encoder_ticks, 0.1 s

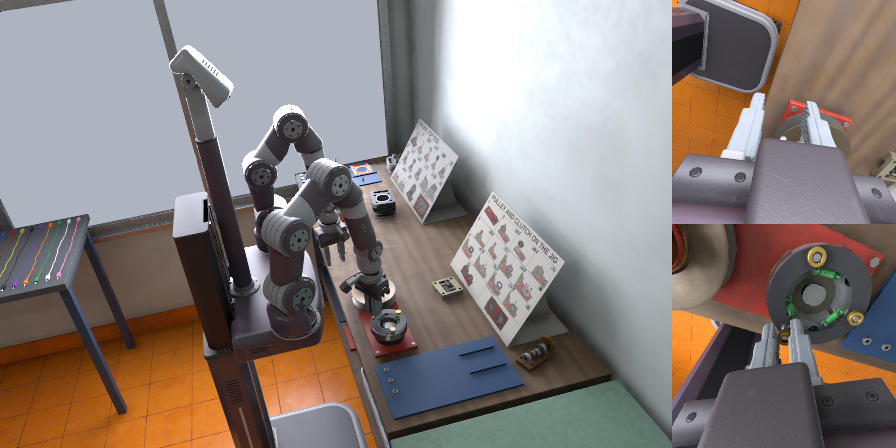R joints -28 8 40 117 0 15 -3, 294 -64 100, 0 0 -100, 52 -85 0, 14. L joints 0 -3 34 142 1 7 99, 233 190 130, 1 0 -100, 99 17 1, 39. Torso joints 696. Base. Camera 43 -1288 1188, 12 84 -53, 97 -21 -11
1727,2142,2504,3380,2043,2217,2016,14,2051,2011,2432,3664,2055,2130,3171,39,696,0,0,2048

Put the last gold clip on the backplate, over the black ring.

1726,2157,2515,3373,2043,2197,2017,0,2051,2011,2432,3664,2055,2130,3171,39,696,0,0,2048
